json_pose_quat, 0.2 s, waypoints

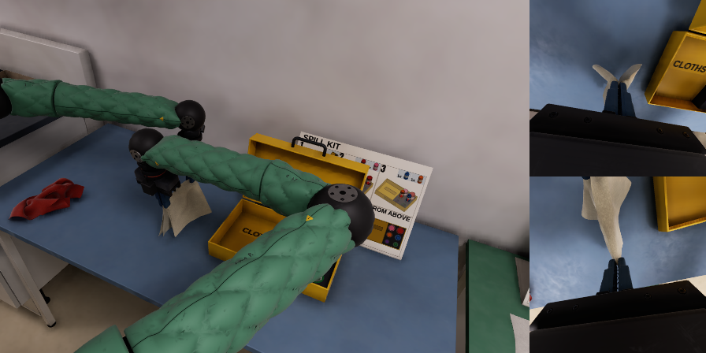R 686 26 932, 14 0 -99, -5 -100 -1, 4. L 817 23 932, -8 1 -100, -5 -100 0, 3. Base. Camera 84 -507 1634, 74 29 -61, 40 -91 6
{"right": {"position": [0.686, 0.026, 0.932], "rotation": [0.003, -0.997, 0.026, -0.071], "gripper": 0.004}, "left": {"position": [0.817, 0.023, 0.932], "rotation": [0.003, -0.999, 0.023, 0.038], "gripper": 0.003}, "base": [0.000, 0.000, 0.000]}

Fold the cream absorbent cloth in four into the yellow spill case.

{"right": {"position": [0.714, -0.019, 0.932], "rotation": [0.002, -0.998, 0.017, -0.066], "gripper": 0.000}, "left": {"position": [0.845, -0.021, 0.933], "rotation": [0.003, -0.999, 0.014, 0.039], "gripper": 0.006}, "base": [0.000, 0.000, -0.001]}
